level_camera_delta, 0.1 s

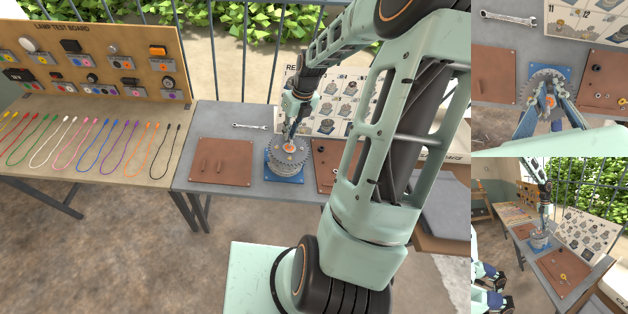R 203 575 509, 0 100 0, 96 0 29, 17. Base. Camera 711, 0 82 57, 100 0 0

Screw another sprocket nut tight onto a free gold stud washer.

R498500499500444501500 B500500500
